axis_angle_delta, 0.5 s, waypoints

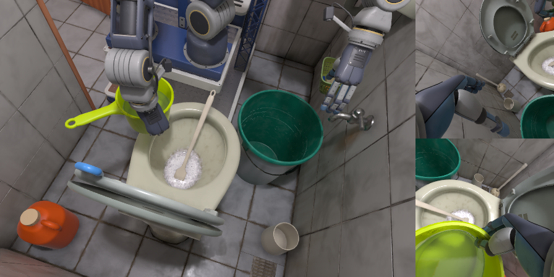R 571 106 559, -36 -30 -89, 53 72 -45, 0, tips 13 33 103, 18 44 105, 4 44 105, -10 37 101. L 426 492 701, 0 0 -100, -100 0 0, 81, tips 13 10 103, 18 -89 104, 3 -89 105, -11 -90 102. Camera 900 291 1165, -48 -6 -88, -30 95 10

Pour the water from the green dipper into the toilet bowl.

right position: -3.4 10.5 0.5; rotation: -0.02 0.03 1.00 21.7; thumb: 0.3 2.5 -1.2; index: -0.2 -1.7 -0.9; middle: 0.0 -1.1 -0.7; ring: 0.1 -0.3 -0.1
left position: 0.0 0.0 0.0; rotation: -0.03 -0.99 -0.10 0.1
